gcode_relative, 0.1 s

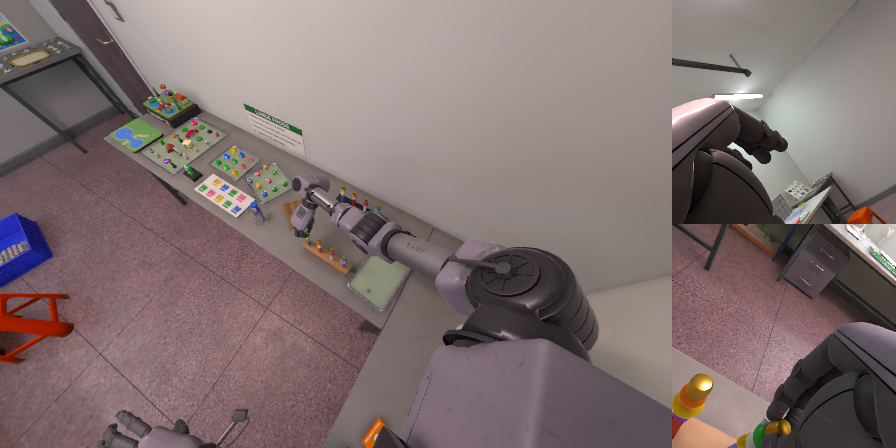R 536 -348 163, 0 0 -100, 10 100 0, 9, tips 15 34 124, 21 58 125, 5 58 125, -12 43 56, -28 40 51. L 443 257 384, 75 26 -61, -59 -17 -79, 96, tips 15 12 123, 26 -105 124, 5 -106 125, -16 -106 122, -40 -102 103. Base. Camera 197 -56 983, 28 -42 -87, -83 -55 0

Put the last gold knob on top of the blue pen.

T1 G91 G1 X-0.5 Y0.2 Z-0.1 A0.0 B0.0 C-8.0 S0.0
